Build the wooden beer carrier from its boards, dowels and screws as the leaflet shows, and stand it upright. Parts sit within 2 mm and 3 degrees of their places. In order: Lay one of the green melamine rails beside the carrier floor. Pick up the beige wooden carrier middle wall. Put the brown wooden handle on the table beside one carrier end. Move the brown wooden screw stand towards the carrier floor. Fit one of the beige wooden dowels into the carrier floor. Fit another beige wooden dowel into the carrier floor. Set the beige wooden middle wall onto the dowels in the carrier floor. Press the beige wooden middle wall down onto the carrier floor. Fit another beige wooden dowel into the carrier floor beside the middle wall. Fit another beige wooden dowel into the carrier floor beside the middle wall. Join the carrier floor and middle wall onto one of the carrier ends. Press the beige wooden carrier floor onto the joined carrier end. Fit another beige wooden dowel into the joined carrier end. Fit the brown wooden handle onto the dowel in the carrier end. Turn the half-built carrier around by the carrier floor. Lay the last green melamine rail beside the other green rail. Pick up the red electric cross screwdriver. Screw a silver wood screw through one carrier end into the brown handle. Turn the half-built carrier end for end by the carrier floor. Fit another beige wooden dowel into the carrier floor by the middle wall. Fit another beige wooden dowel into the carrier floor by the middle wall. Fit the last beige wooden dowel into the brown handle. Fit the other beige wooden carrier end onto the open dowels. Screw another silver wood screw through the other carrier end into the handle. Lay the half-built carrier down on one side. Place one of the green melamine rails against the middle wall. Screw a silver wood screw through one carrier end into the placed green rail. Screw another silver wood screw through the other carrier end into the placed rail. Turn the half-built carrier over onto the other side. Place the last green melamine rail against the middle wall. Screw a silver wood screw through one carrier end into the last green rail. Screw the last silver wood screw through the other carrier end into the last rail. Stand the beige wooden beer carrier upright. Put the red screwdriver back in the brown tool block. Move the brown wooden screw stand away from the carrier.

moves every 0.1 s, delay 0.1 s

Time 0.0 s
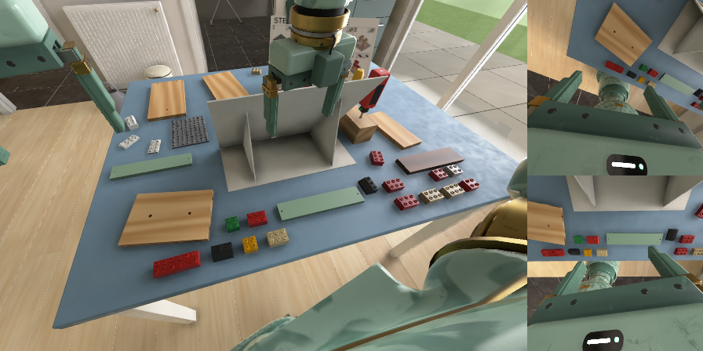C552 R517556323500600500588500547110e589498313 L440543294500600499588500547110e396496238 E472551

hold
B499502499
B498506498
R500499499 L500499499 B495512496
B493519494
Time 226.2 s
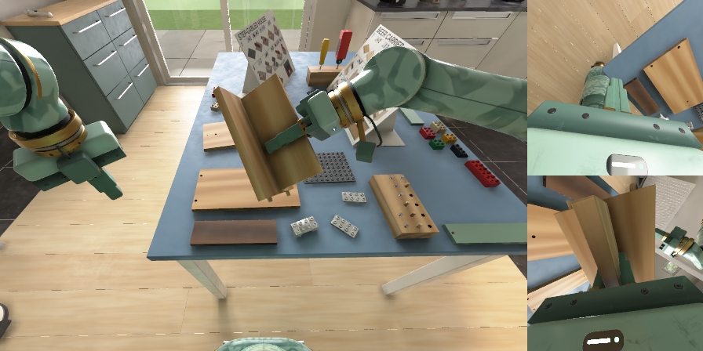C551 R502566320418557496458435437015e610540287 L431580302500600500577500563000e371528261 E500550

R473506508514492512500
R472505508515493512500
R472505507515493512500
R472505507515494512500
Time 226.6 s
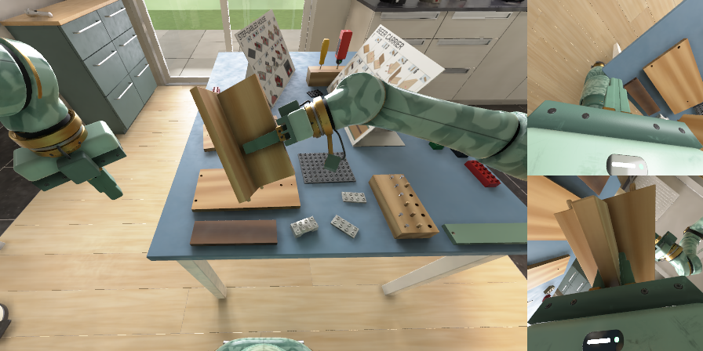C551 R490569324410543496477444420015e603550291 L431580302500600500578500563000e371528261 E500550

R472505508515495512500
R472505508516495512500
R472505508516495512500
R472505508516496512500
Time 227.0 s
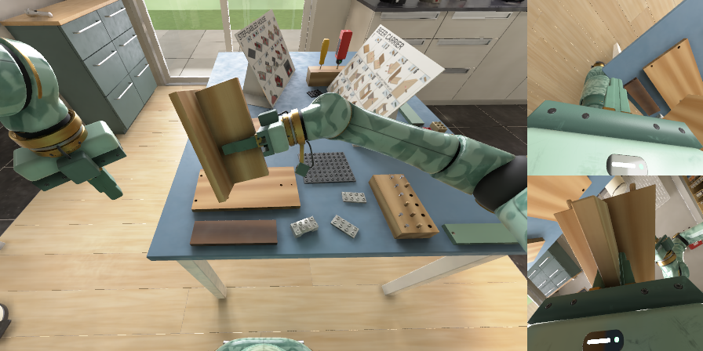C551 R477572328404526496494463407015e591565293 L431580302500600500578500563000e371528261 E500550

R472504508516497512500
R472504507516498512500
R473505507516499512500
R474509507515499511500
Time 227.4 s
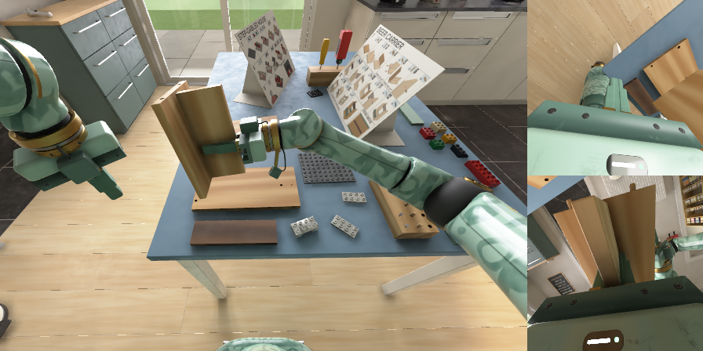C551 R467574331401513496502483402015e581575292 L431580302500600500578500563000e371528261 E500550

R480521505511499509500
R488533503507500506500
R495535500
R499528499
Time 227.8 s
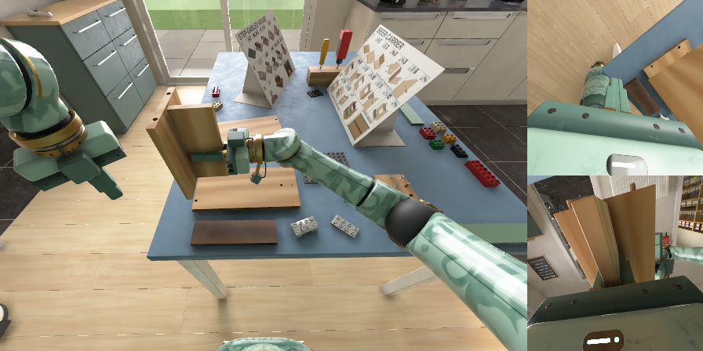C551 R459583334400501496504500400015e568586288 L431580302500600500578500563000e371528261 E500550

R500515499
hold
hold
hold
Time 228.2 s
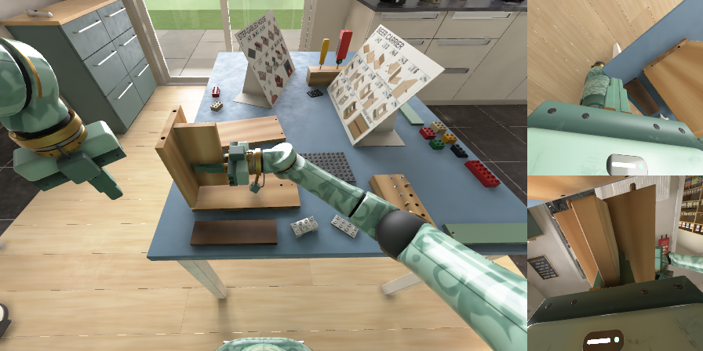C551 R458591334400501496504500400015e566589286 L431580302500600500578500563000e371528261 E500550

hold
hold
hold
R501498500
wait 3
R500502501499500502500
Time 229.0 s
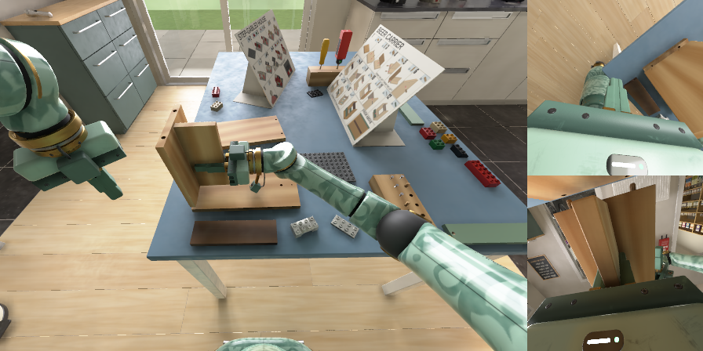C551 R458591334400501496504500400015e566589286 L431580302500600500577500563000e371528261 E500550

R500506503499501503500
R499507503
R499506500
R500504499
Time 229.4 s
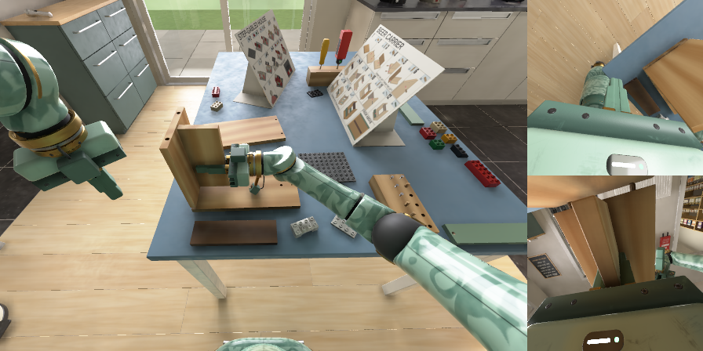C551 R458593335400498497503499400015e564590285 L431580302500600500577500563000e371528261 E500550

R500506499
R500506500
R500507500
hold
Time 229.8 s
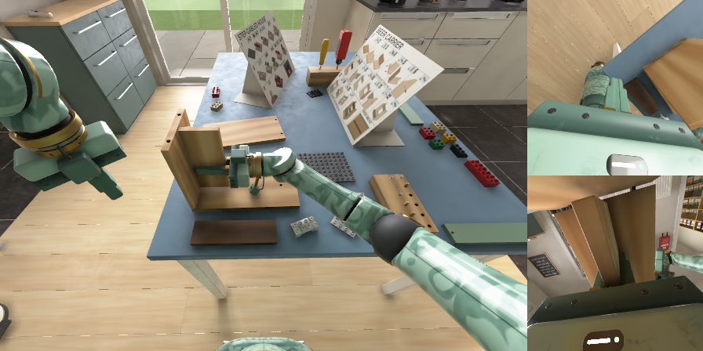C551 R458594335400498497503500400015e563591285 L431580302500600500577500563000e371528261 E500550

hold
R500507499499500499525
hold
R500502500
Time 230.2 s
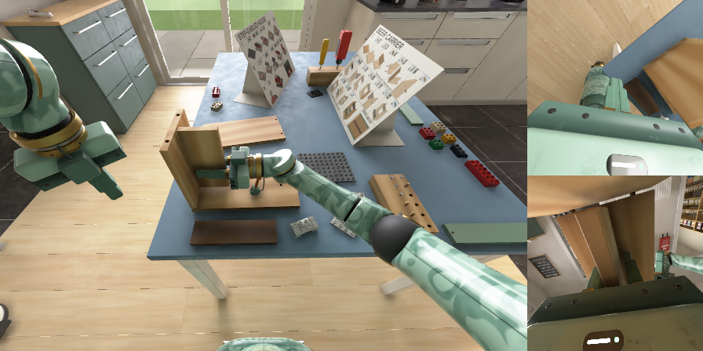C551 R458596335400499497503499400040e563591284 L431580302500600500577500563000e371528261 E500550

hold
R502499499 L501498500
R512499500 L506492507500501500500
R524500501 L512484516500502500500
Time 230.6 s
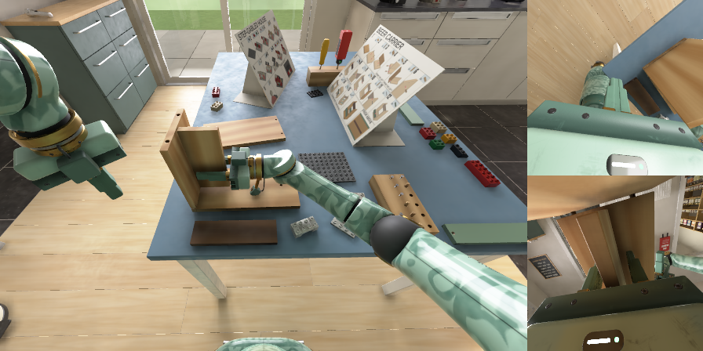C551 R459596335400498497503499400040e563591284 L431579302500600500578500563000e371528261 E500550

R532500501 L518476524500503500500
R535500500 L522471529500504500500
R535500500 L524469531500505500500
R535500500500500499500 L524468532501505500500
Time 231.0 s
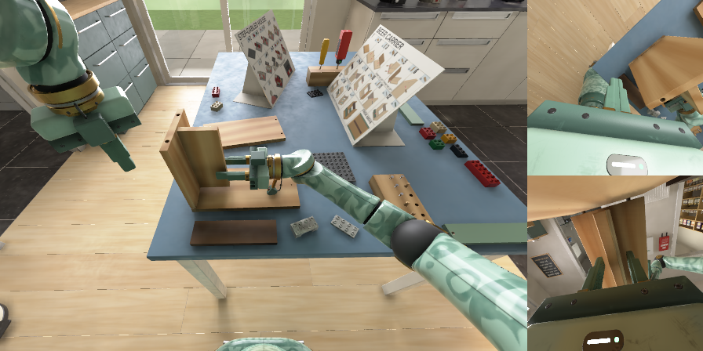C551 R472596335400499497503499400040e573592282 L439569313501600499581500559000e378521270 E500550

R539499497500500495500 L524468532501504500500
R542497492500500490500 L524469532501504501500
R540495488501499486500 L524475531501504501500
R537494486501499483500 L522483529501504500500
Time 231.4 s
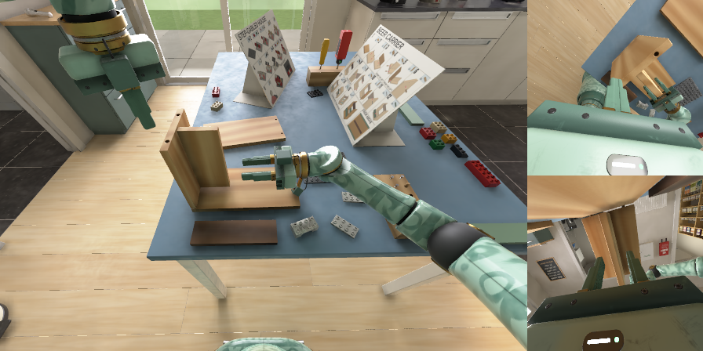C551 R491596333401511498502499400040e592587279 L450555328500600500585501553000e395511284 E500550

R535493485501500480500 L514500519
R535493485501500480500 L505515508501501500500
R534493485500499480500e534459499 L500515501
R535493485500499480500
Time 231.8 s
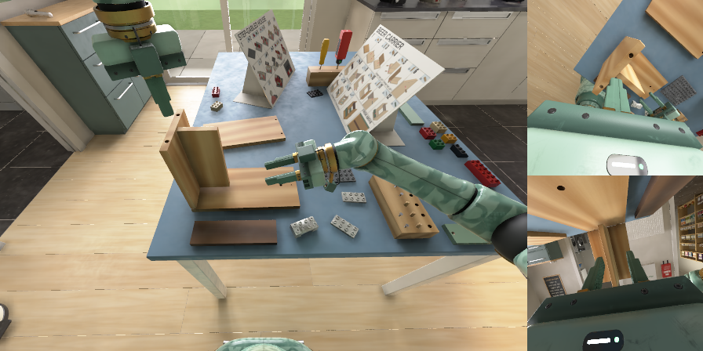C551 R505593327408539498502500400040e609571278 L454558334500600500586500551000e400513288 E500550

R536493485501499480500
R537493485501500480500
R537493485500500480500
R537492485500499480500
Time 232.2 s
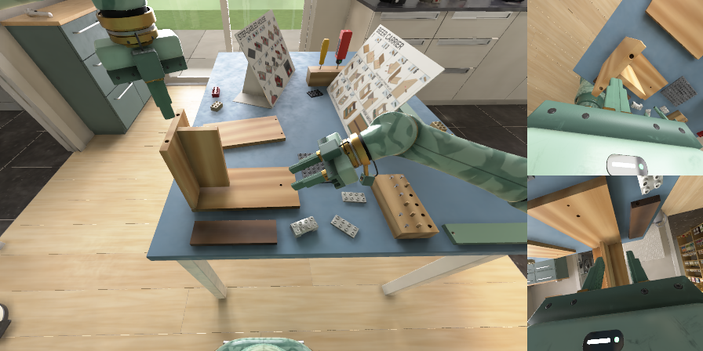C551 R521590320422563499502500400040e619557275 L454558334500600500586500551000e399513288 E500550

R537492485500499480500
R537492485500500480500
R538492485500500480500
R538491485501499479500
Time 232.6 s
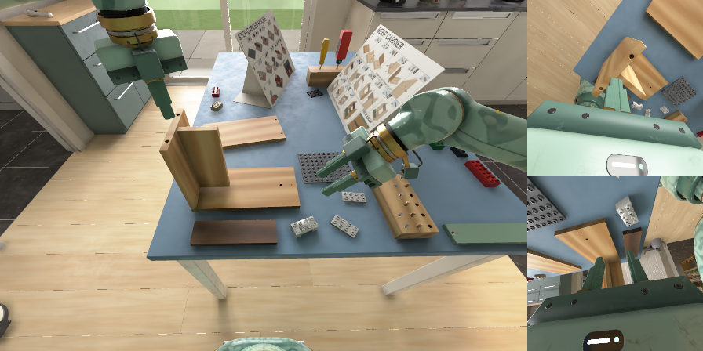C551 R534588315440580499502500400040e624549271 L454558334500600500586500551000e399513287 E500550

R538490485501499479500
R538490485500500480500
R538490485500500480500
R538490485500500480500
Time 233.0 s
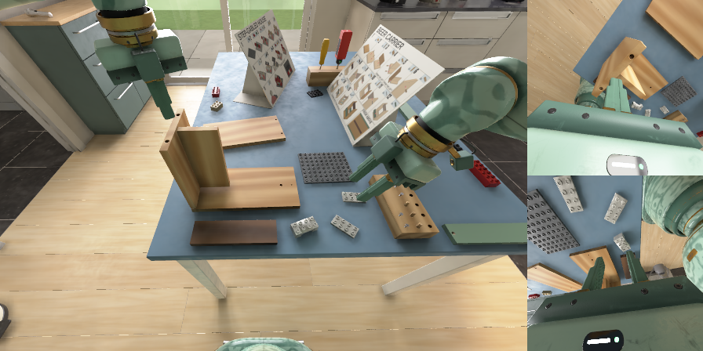C551 R550584309465594500502500400040e628540267 L454558334500600500586500551000e399513287 E500550

R538490485500500480500
R536490486500500480500
R530491488500499483500
R522493491500499487500
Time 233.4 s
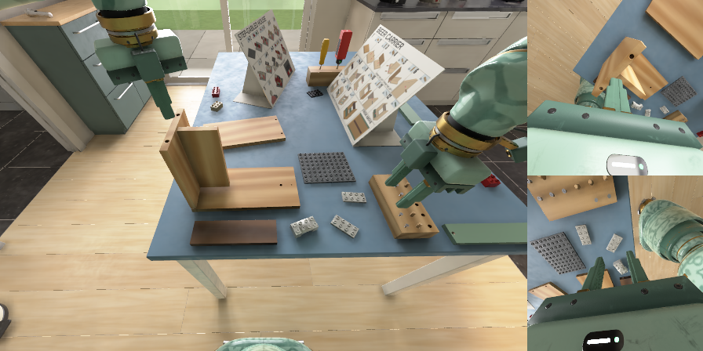C551 R566580303491600500502501400040e630534262 L454558334500600500586500551000e399513288 E500550

R513496495
hold
R501499500500500499500
hold
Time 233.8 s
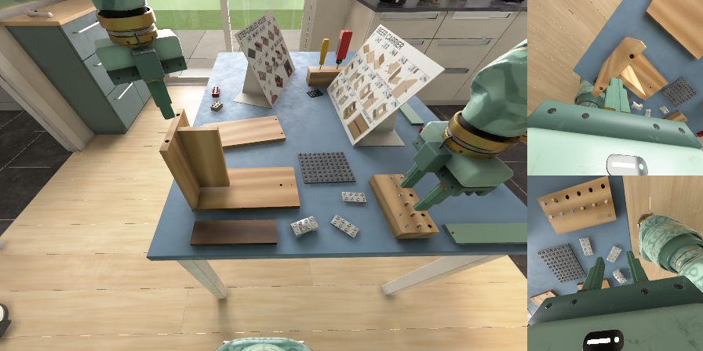C551 R570579301500600500503500400040e631532261 L454558334500600500586500551000e399513287 E500550

L500500500
L499506500
L498512500
L497515501
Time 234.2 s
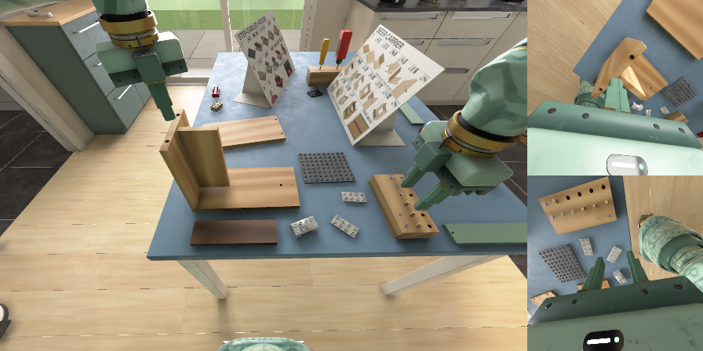C551 R570579301500600500503500400040e631532261 L454560334500600500586500551000e399513288 E500550

L497514501
L499514500
L500514500
L500515499
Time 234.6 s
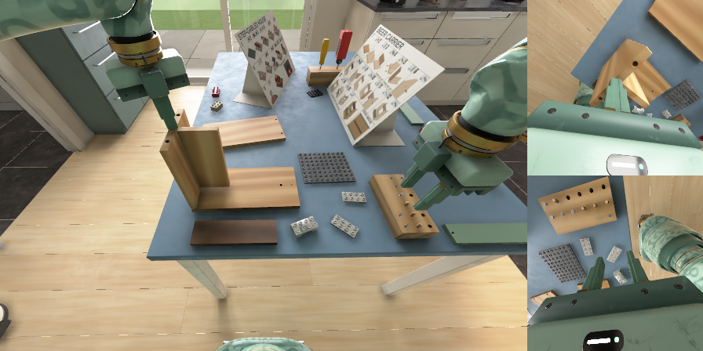C551 R570579301500600500503500400040e631532261 L453566334500600501586500551000e398517289 E500550

L499519500
hold
hold
L500517500
hold
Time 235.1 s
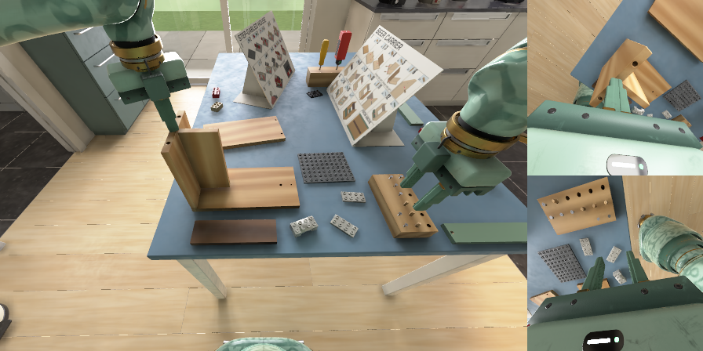C550 R570579301500600501503501400040e630532262 L453566335500600501586500551000e397518289 E500550

hold
L499522500
L499524501
R499501502 L499501502500500500510
R499501503 L499502502500500500505
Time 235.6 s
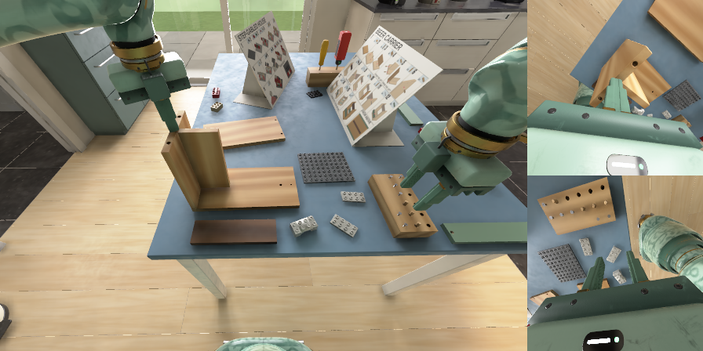C550 R570579301500600500503500400040e631532262 L453566335499600501586500551007e398517289 E500550

L500502502
hold
hold
R509503508500500500482 L500490498
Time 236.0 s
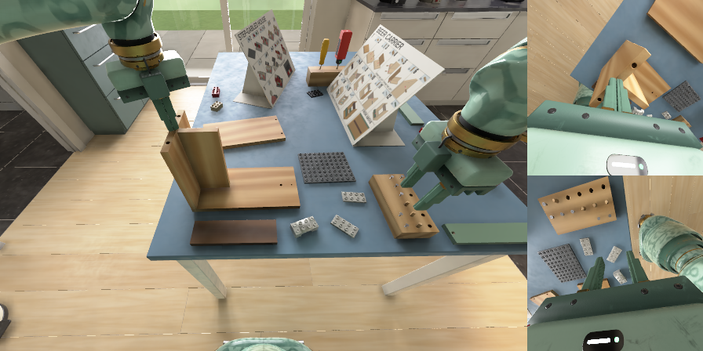C551 R570579301500600500503500400040e631532261 L453566335500600502586500551000e398517288 E500550

R519506518 L498481495
R528509526 L491486484
R533511530 L482501472499500500500
R535512533500500499500 L476514466
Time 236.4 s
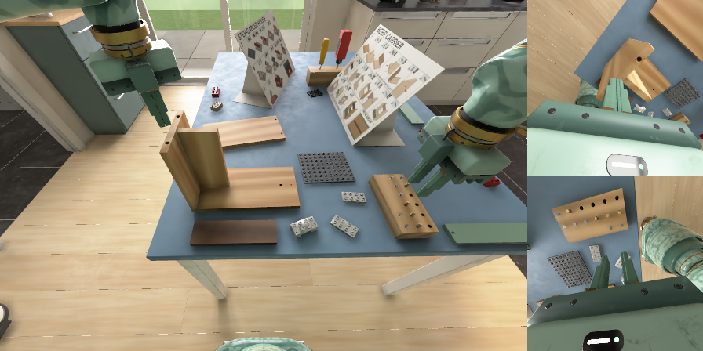C551 R581582311500600500503500400022e631533259 L449562328500600502586499551000e392515283 E500550

R537512535 L475521464
R537512535500500499500 L475524464
R537515534500500499500 L475524464
R529523527 L476523465498500500500
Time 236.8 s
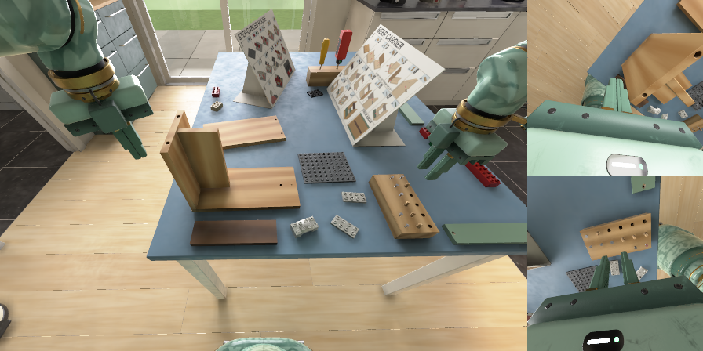C551 R594587324500600499503499400022e631534261 L440570315500600501586499551000e382519275 E500550

R520532519 L478522466
R510533509 L482519472
R503528502 L487513479
R500516500 L493507488
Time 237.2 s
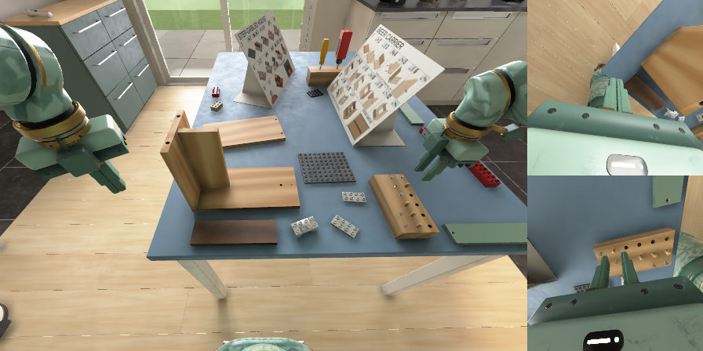C551 R602601331500600499503499400022e629539264 L431579302500600500586500551000e371527261 E500550

R500505500
hold
hold
R497509502501500501500 L499500499
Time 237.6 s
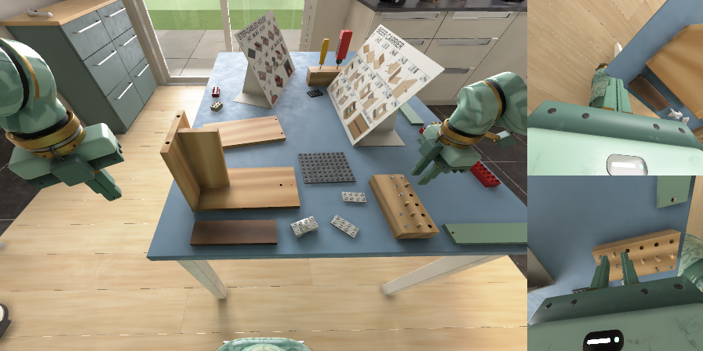C551 R602602331501600500503500400022e629540264 L431580301500600500586500551000e371527261 E500550

R494517504501500502500
R495519503501500501500
R498516501
R500510500
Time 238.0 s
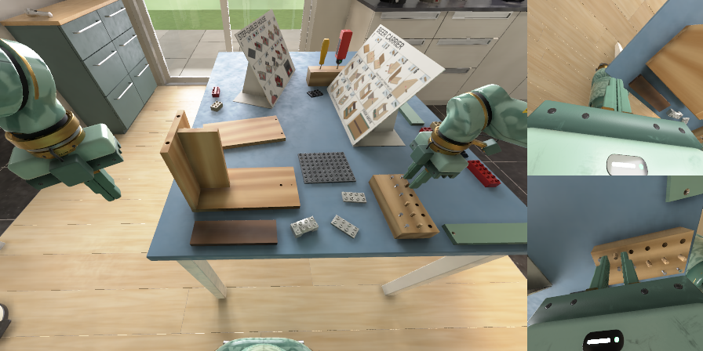C551 R600609332499600501503501400022e628543266 L430580301500600500586500551000e371527260 E500550

hold
hold
hold
R500499499500500500478
hold
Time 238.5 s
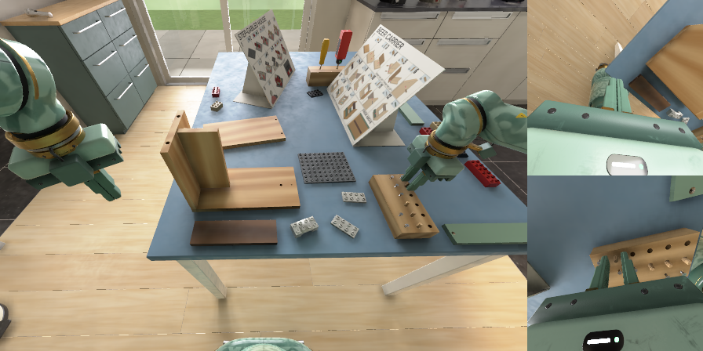C551 R600610332499600501503501400016e628543266 L430580301500600500586500551000e371527261 E500550

hold
hold
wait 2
R500488500
R497476500
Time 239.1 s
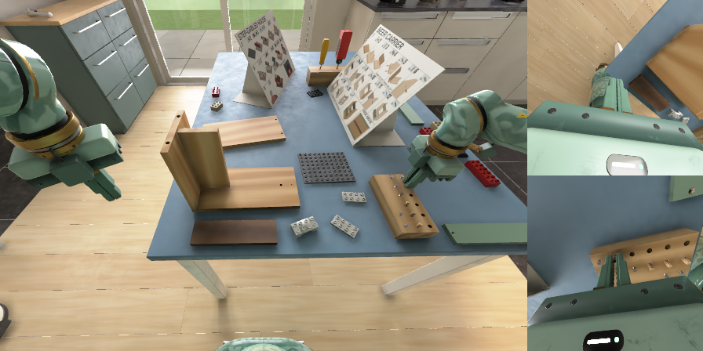C551 R600610332499600501503501400006e628543266 L430580301500600500586500551000e371527261 E500550

R485472500500501500500
R470477501
R458487502500502500500
R450496502500502500500
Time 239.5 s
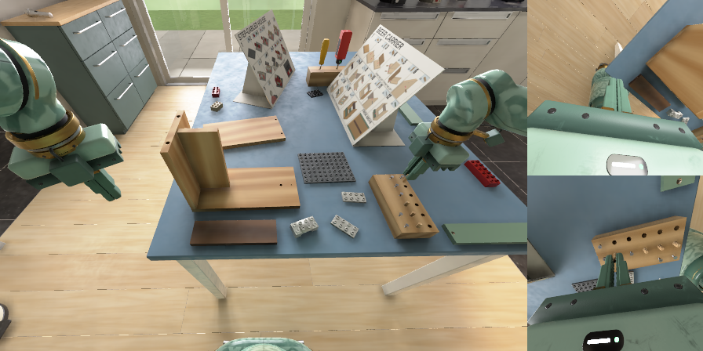C551 R594600333499600501502501400006e627540268 L430580301500600500586500551000e371527261 E500550

R447501502500502500500
R447501502500502500500
R447501502500502500500
R447501502500502500500
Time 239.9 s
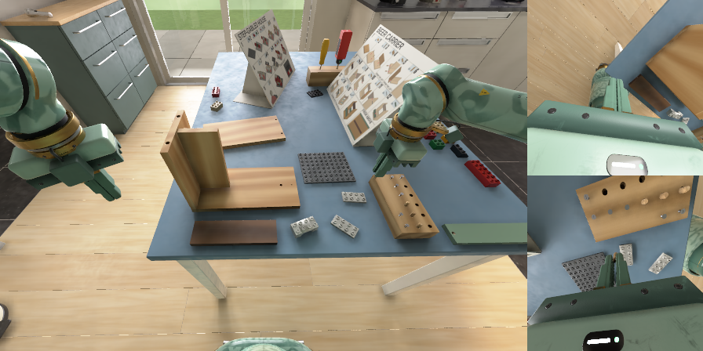C551 R572600333500600501499501400006e619540278 L430580301500600500586500551000e371527261 E500550

R447501503500502501500
R446501503500502501500
R446501502501503500500
R447500502 L500499500500500499500
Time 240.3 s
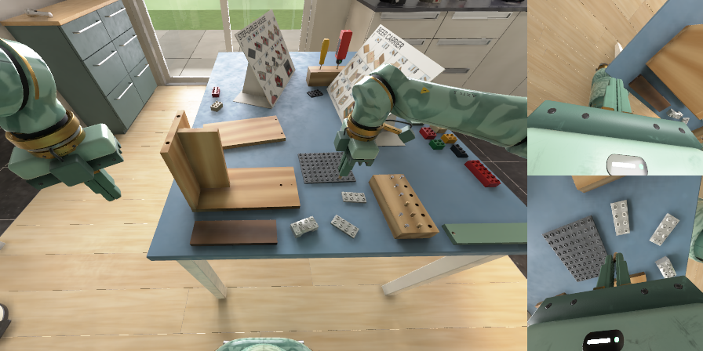C551 R550600335500600500496500400006e606542289 L430580301500600500586500551000e371527261 E500550

R447500502501502500500
R447501502500502500500
R450506502500502500500 L500500499
R456512502500502501500
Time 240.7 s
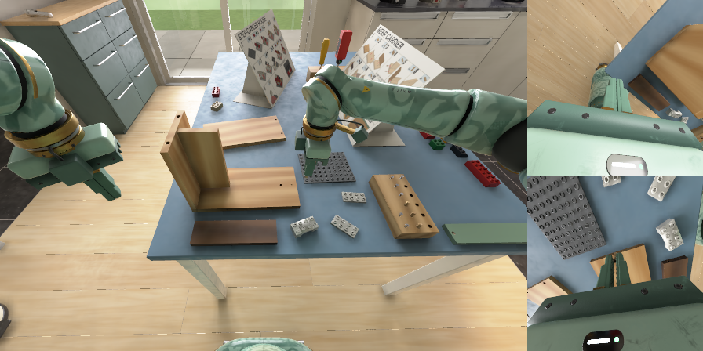C551 R524601336501600500492500400006e585543300 L430580301501600499586500551000e371528260 E500550

R472519501
R488521501
R498515500501500500500
hold
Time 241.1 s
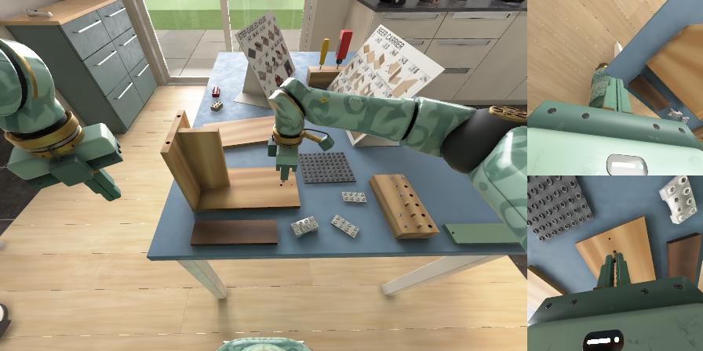C551 R514609336500600500490500400006e577548302 L430580301501600499586500551000e371528260 E500550

hold
hold
R499503501501500501500
R498507502502500502500
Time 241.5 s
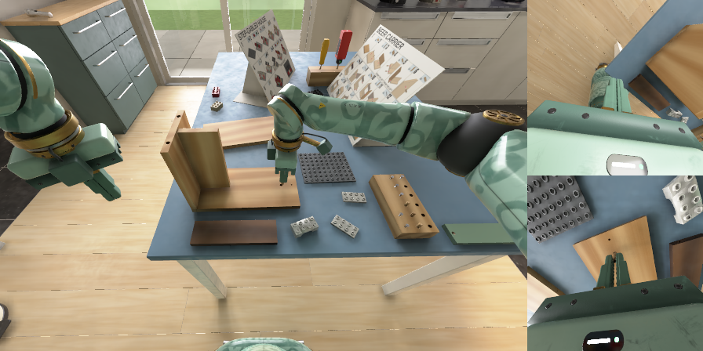C551 R514610336500600501490501400006e578549302 L430580301501600500586500551000e371528260 E500550

R498507501502500502500
R499505500
R500504500
R500504500
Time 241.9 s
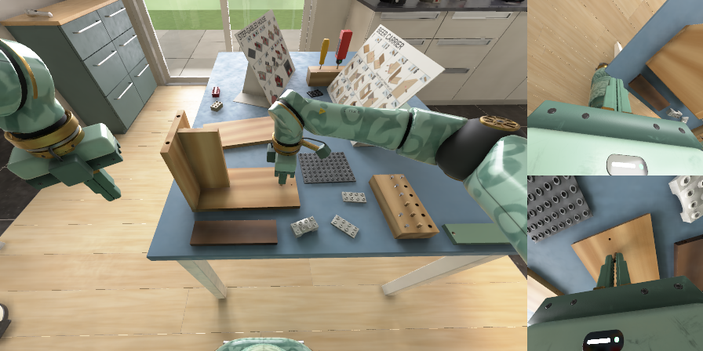C551 R513612337498600503490502401006e578551301 L430580301501600500586500551000e371528260 E500550

hold
hold
hold
R500505500
R500508500
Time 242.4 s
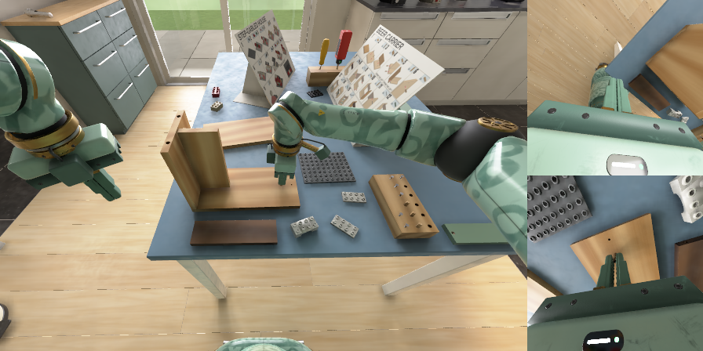C551 R513613337498600503490502401006e578551302 L430580301501600500586500551000e371528260 E500550

R500510500
R501511500
R501512500
R501512500
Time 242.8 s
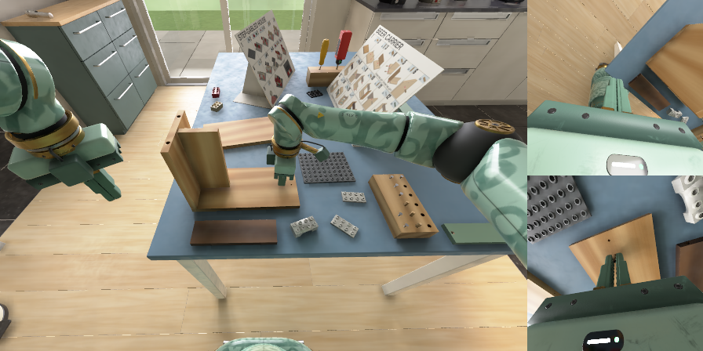C551 R513614337498600503490503401006e578552302 L430580301501600500586500551000e371528261 E500550

R500512500
hold
R501507500
R501503500
R501502500
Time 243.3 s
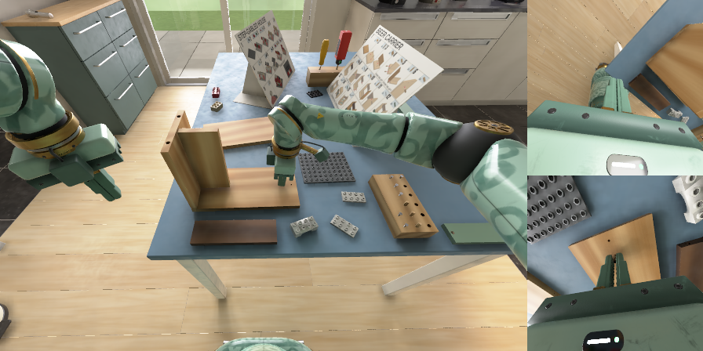C551 R513614337498600503490503401006e578552302 L430580301501600500586500551000e371528261 E500550

hold
hold
hold
R500502500500500500516
hold
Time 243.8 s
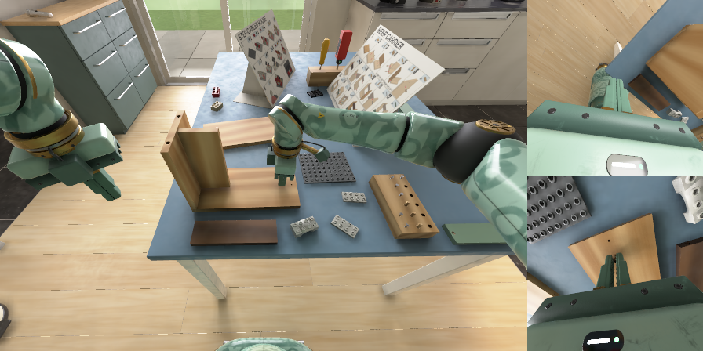C551 R513614337498600503490502401006e578552301 L430580301501600500586500551000e371528260 E500550

hold
hold
R500497499
R501487500
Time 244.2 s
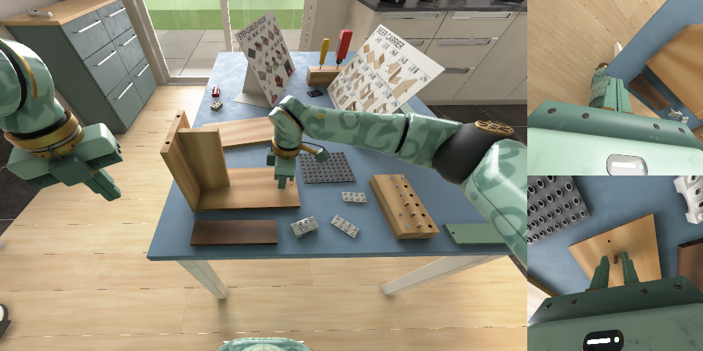C551 R513615337498600503490502401022e578552301 L430580301501600500586500551000e371528260 E500550

R503475499
R511468492500496499500
R522466485500491499500
R534471479499487499500
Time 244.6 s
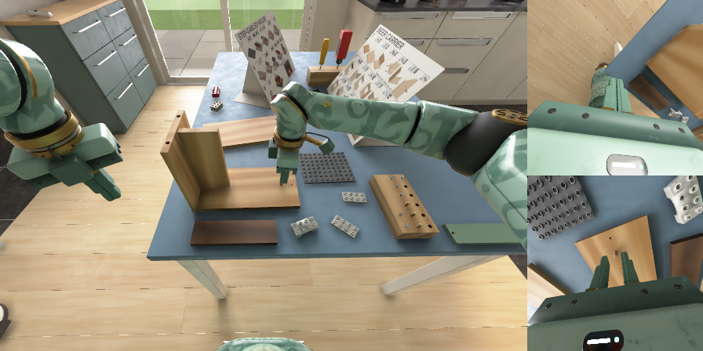C551 R516604335499600503494503400022e584544300 L430580301501600499586500551000e371528260 E500550

R541477474499484499500
R544480472499482499500
R545480471498482499500
R545480471498483499500
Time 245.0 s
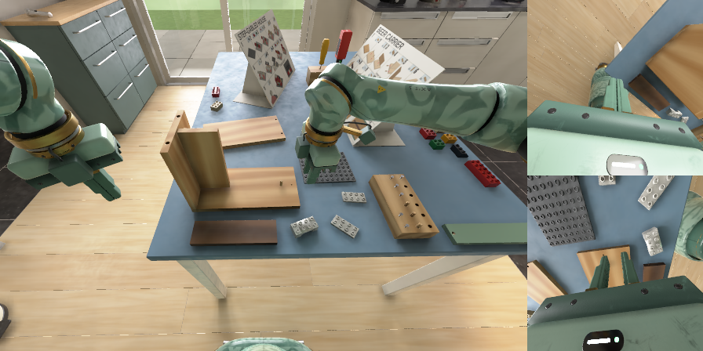C551 R531595326499600503514503401022e598538295 L430580301501600499586500551000e371528260 E500550

R545480471498482499500
R545480471499482499500
R544480471499483499500
R543480471498483499500
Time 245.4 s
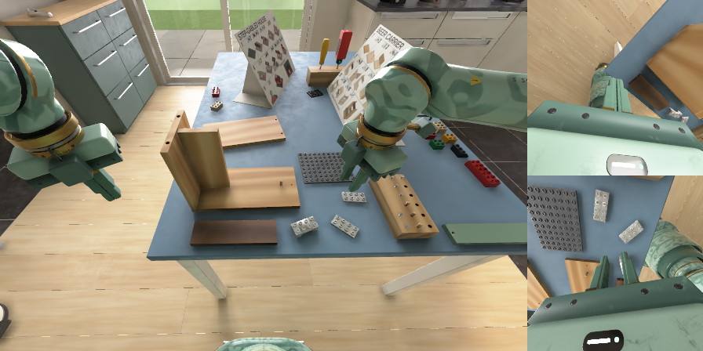C551 R550587314499600502539502408022e616532282 L430580301501600499586500551000e371528260 E500550

R542481473498483499500
R535485477498486499500
R526489483499490499500
R514494491499494499500 L500500500
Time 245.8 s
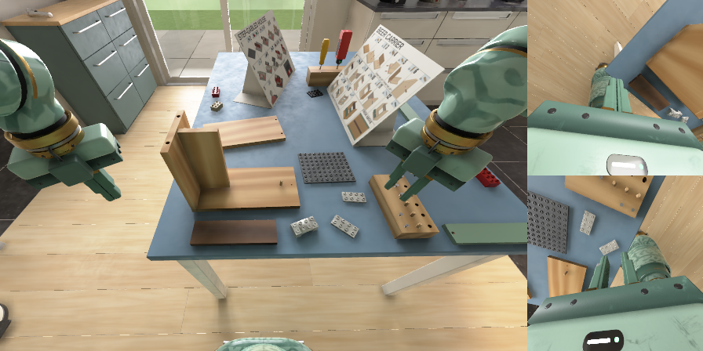C551 R568579303500600501561501421022e630529262 L430580301501600500586500551000e370528260 E500550

hold
hold
hold
hold
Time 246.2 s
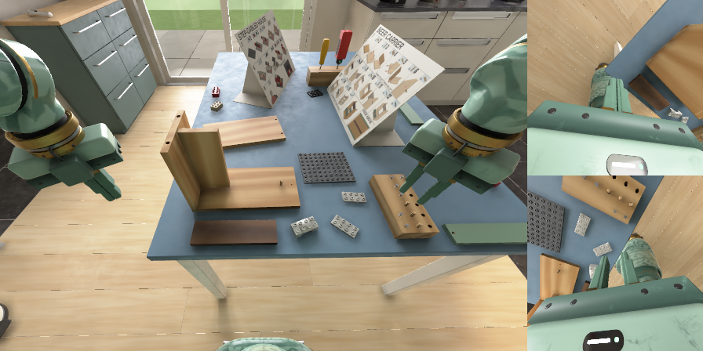C551 R570578301500600501564500423022e630529261 L430580301501600499586500551000e371528260 E500550

B500504499
B499512496
R499499499 B498520493
B497528490
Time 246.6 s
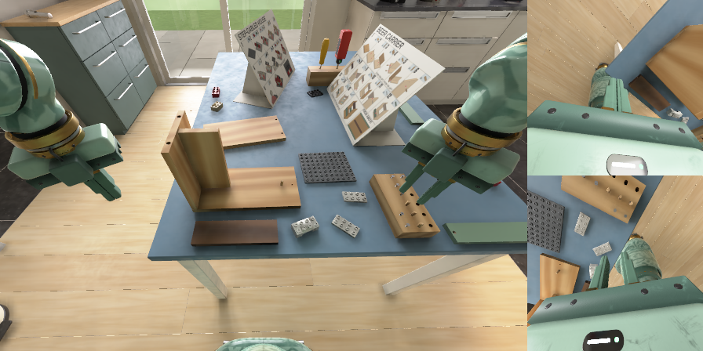C551 R570578301500600500564500423022e629529260 L430580301500600499586500551000e369528260 E500550

B496535487
B496542485
B495548483
B495553481
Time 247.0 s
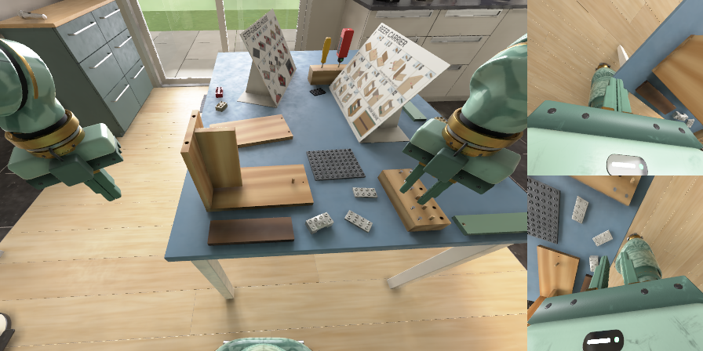C551 R570578301500600500564500423022e628529260 L430580301501600500586500551000e368528261 E500550

B495557479
B495559479
B494560479
B494560478
